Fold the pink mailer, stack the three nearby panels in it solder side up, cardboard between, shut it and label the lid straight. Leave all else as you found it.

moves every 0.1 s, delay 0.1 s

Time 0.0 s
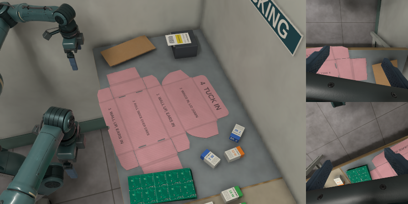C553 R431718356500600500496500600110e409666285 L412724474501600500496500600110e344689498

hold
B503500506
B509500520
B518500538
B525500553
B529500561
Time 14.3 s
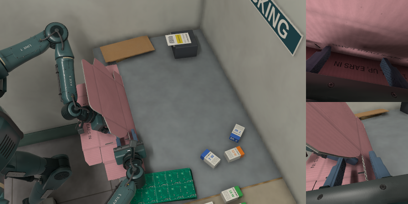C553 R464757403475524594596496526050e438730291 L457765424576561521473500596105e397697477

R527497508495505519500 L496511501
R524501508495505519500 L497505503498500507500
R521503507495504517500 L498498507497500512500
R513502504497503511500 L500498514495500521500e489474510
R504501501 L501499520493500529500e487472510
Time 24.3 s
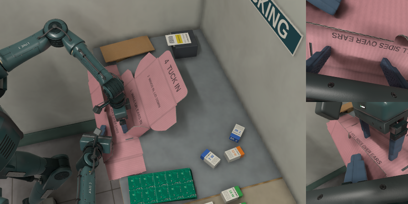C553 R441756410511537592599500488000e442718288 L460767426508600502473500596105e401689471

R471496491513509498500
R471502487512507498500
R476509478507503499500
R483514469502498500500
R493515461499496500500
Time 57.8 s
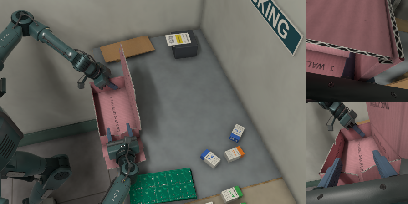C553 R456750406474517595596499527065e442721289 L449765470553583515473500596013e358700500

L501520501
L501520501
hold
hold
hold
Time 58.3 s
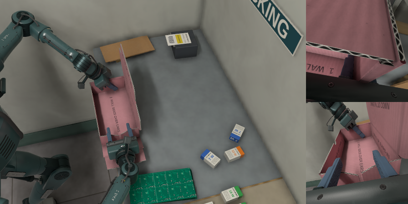C553 R456750406474517595596499526065e442721289 L448765470551585514473500596013e358700500

hold
R505491485496498493485 L502513501
R508478471492497484500 L502509501
R510475466489497476500 L502508501
R508484467486496470500 L502508501
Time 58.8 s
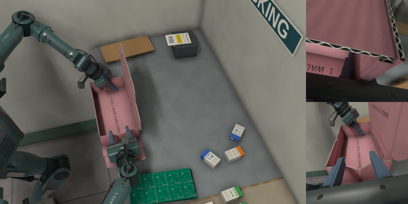C553 R458745398475527593595486529050e441714283 L448765470550585514473500596013e358700500

R509489468485495467500
R509489468485495467500
R510490469485494468500
R510493470484492469500
R510498474482489471500e491470494
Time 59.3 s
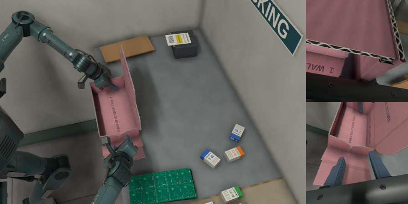C553 R463738381494560580570445546050e437691272 L449765470551584515473500596013e358700500

R510502477481487472500e494472500
R510505480479486474500
R510506480478485474500
R510506481478485475500
R511505480479485475500
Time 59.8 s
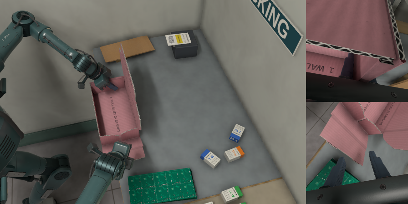C553 R468740369515582555523443579050e433677271 L449765470551584515472500596013e358700500

R511504481478485475500e499492503
R511504481478485475500
R512509482479485476500e502502502
R511515484481487478500e505509502
R507528490488492486500
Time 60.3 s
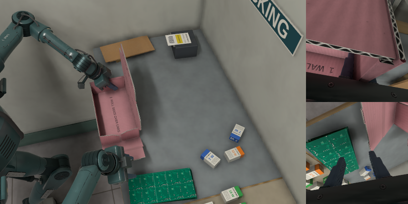C553 R474743359543585530479477595050e433673273 L449765470551584515472500596013e358701500

R503536497495497494500
R501528500e507517502
hold
hold
hold
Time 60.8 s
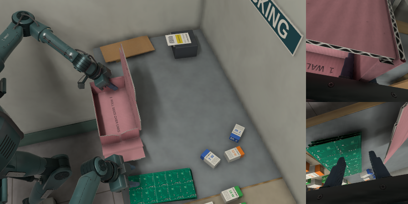C553 R475754357550583526473486595050e436681274 L449765470551584515472500596013e358701500

hold
hold
R501501500
R502501501
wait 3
R502504515503500501500
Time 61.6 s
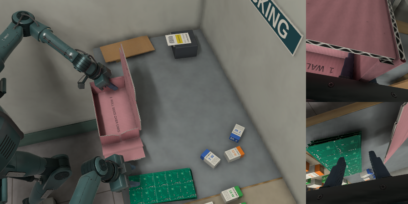C553 R475754357549583526473486595050e436681274 L449765470551584515472500596013e358701500

R503504529507500502500
R501496534512500503500
R497485532515500504500
R491485537516499505500
R488485538514499504500e506502511
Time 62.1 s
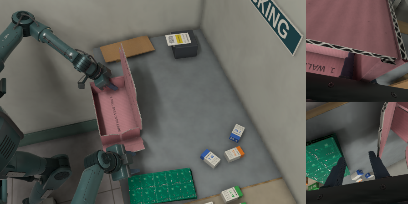C553 R475750370546579541475467591049e439682278 L449765470551584515472500596013e358701500

R488490539509499503500e510498520
R489492540505499502500e512495527
R491496541
R494496541
R494497538
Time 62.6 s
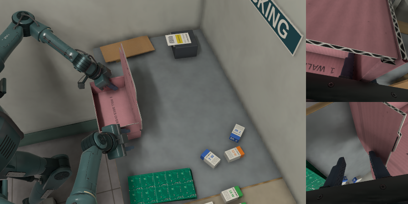C553 R469744391542575551476455586050e444681289 L449765470551585515472500596013e358701500

R493504536
R493514531496500498500
R494521525492500497500
R495525517488499497500
R498526508486499496500
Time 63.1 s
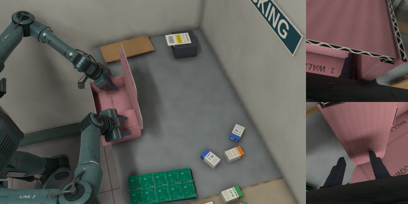C553 R466749406545577545475462589050e448683309 L449765470551585515472500596013e358701500

R500525503484500496500e499498534
R501523500482500496500e497496535
R502523498481500495500
R502524496483500495500
R502517496489500497500
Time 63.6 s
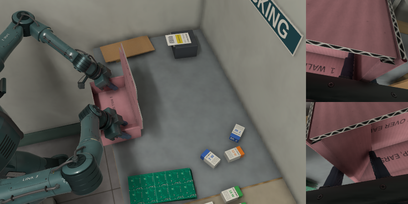C553 R465761407551583521472493596050e447682328 L449765470551584515472500596013e358700500

hold
hold
R501501500
R501501499500501500460
R502500496500501500460
R503498493499500500461
